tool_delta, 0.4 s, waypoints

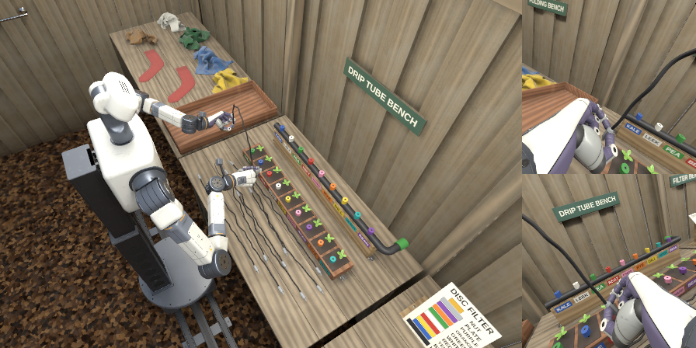R -45 1198 944, 29 47 83, 96 -19 -22, 1, tips 17 35 106, 18 57 108, 6 45 62, -10 43 56, -22 42 51. L -141 1168 1180, 84 51 -17, -28 13 -95, 1, tips 17 -36 106, 19 -58 109, 6 -45 62, -11 -44 56, -23 -42 50. Base. Camera 2204, -1 80 60, 100 1 0

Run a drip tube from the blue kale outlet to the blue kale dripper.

R519478562498513517499t501511495i503486490m500500500r500500500l500500500 L563460573499503485499t503478486i505522483m500500500r500500500l500500500 B500500500
